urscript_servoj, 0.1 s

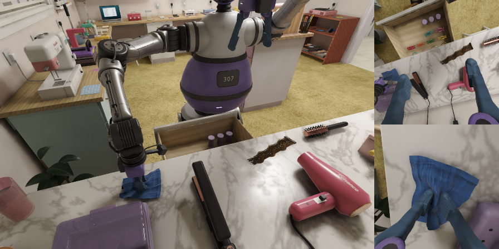R joints 95 48 -118 61 105 -71 -79, 589 -459 186, 0 0 -100, 100 -3 0, 10. L joints 130 -5 -99 62 -49 98 -113, 439 -72 537, 0 0 -100, 0 100 0, 100. Torso joints 133. Camera 971 -383 694, -78 16 -61, 23 97 -3
servoj([1.6598, 0.8299, -2.0510, 1.0588, 1.8374, -1.2468, -1.3738]) # right
rq_move(230) # right
servoj([2.2671, -0.0858, -1.7279, 1.0898, -0.8583, 1.7116, -1.9682]) # left
rq_move(0) # left
set_torso([0.133])

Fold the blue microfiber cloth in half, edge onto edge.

servoj([1.6529, 0.8288, -2.0506, 1.0525, 1.8380, -1.2424, -1.3786]) # right
rq_move(243) # right
servoj([2.2662, -0.0874, -1.7284, 1.0866, -0.8585, 1.7126, -1.9698]) # left
